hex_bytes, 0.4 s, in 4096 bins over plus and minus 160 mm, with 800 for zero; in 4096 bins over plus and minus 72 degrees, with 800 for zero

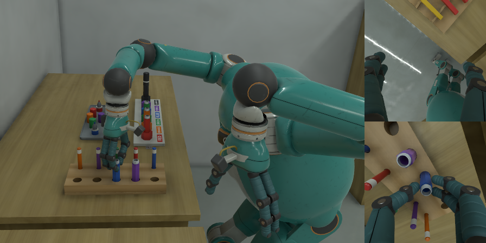R -152 567 976, -2 100 -3, -40 -3 -92, 18, tips 0 -18 146, 12 19 146, -12 17 147. L 128 439 618, 0 100 0, -65 0 76, 126, tips 0 75 145, 12 -74 147, -12 -74 147. Base. Camera 653, 2 40 91, 100 -5 0

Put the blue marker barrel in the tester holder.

800800800800800800FFF8008227F88007F48028007E37F9800800800800800800000800800800800800800800800800800800800
